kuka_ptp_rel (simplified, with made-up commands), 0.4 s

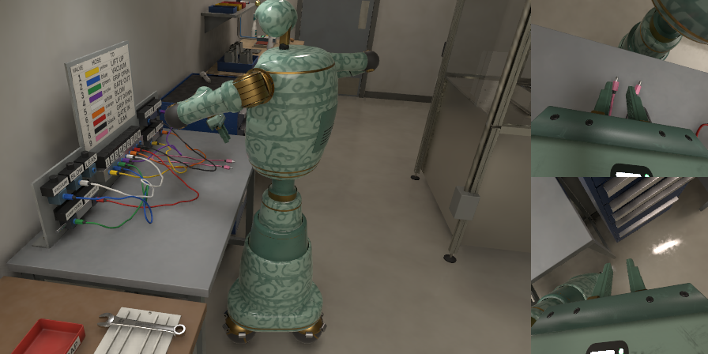R joints 88 138 -118 138 76 -43 17, 190 -483 152, 49 -1 -87, 0 -100 1, 26. L joints 67 13 -85 94 124 -102 -48, 306 -34 120, -44 -17 -88, -36 93 0, 26. Torso joints 422. Base. Camera -584 1381 827, 38 -79 -47, -89 -46 5

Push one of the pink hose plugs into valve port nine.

R: PTP_REL {A1 -0.03, A2 0.00, A3 -0.01, A4 -0.11, A5 0.12, A6 0.11, A7 -0.19}
L: PTP_REL {A1 -6.24, A2 -1.86, A3 -0.18, A4 -7.72, A5 -4.95, A6 2.48, A7 -7.23}
